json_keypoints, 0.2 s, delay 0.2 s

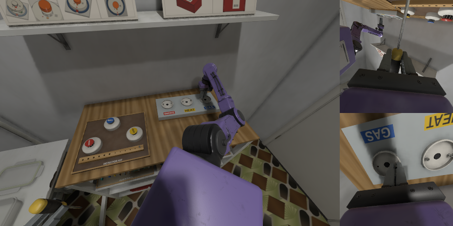R 169 -761 87, 0 0 -100, 79 62 0, 8. L 396 81 194, 0 -100 -6, 100 1 0, 28. Base. Head -62 49. Camera 86 -70 647, 30 -58 -76, -89 -46 0
{"right": {"points": [169.2, -761.2, 206.7, 158.5, -769.7, 86.7, 180.3, -752.6, 86.7]}, "left": {"points": [395.6, 200.3, 200.6, 420.4, 80.6, 193.6, 372.0, 80.4, 193.8]}, "base": [0.0, 0.0, 0.000], "head": [-1.091, 0.856]}

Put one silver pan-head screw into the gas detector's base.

{"right": {"points": [169.7, -761.9, 202.5, 162.0, -768.1, 82.5, 177.8, -755.7, 82.5]}, "left": {"points": [395.5, 200.5, 200.6, 406.0, 80.7, 193.7, 386.0, 80.6, 193.8]}}
